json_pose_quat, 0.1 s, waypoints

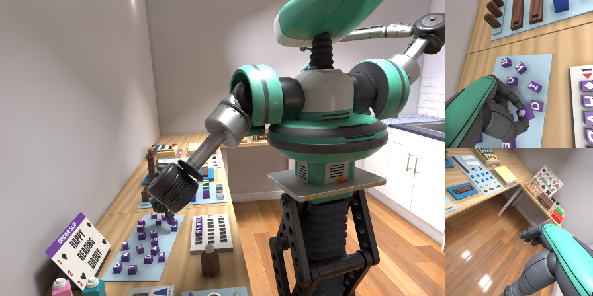R 414 -241 526, 0 0 -100, 100 0 0, 96, tips 15 -12 123, 21 106 124, 4 106 125, -13 107 122, -28 104 102. L 330 432 73, -23 -8 -97, -91 -33 24, 7, tips 15 -30 124, 16 -61 125, 6 -44 64, -10 -41 57, -22 -41 52. Base. Camera -696 509 606, 93 -28 -25, -30 -95 -5
{"right": {"position": [0.414, -0.241, 0.526], "rotation": [0.001, -0.707, -0.707, 0.001], "gripper": 0.096, "thumb": [0.015, -0.012, 0.123], "index": [0.021, 0.106, 0.124], "middle": [0.004, 0.106, 0.125], "ring": [-0.013, 0.107, 0.122], "little": [-0.028, 0.104, 0.102]}, "left": {"position": [0.330, 0.432, 0.073], "rotation": [0.099, 0.813, -0.569, -0.072], "gripper": 0.007, "thumb": [0.015, -0.030, 0.124], "index": [0.016, -0.061, 0.125], "middle": [0.006, -0.044, 0.064], "ring": [-0.010, -0.041, 0.057], "little": [-0.022, -0.041, 0.052]}, "base": [0.000, 0.000, 0.000]}

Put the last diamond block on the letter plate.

{"right": {"rotation": [0.000, -0.707, -0.707, 0.000]}, "left": {"position": [0.252, 0.383, 0.073], "rotation": [0.055, 0.701, -0.709, -0.053], "gripper": 0.000, "thumb": [0.017, -0.041, 0.121], "index": [0.017, -0.050, 0.122], "middle": [0.006, -0.045, 0.062], "ring": [-0.011, -0.042, 0.056], "little": [-0.021, -0.041, 0.052]}, "base": [0.000, 0.000, -0.001]}
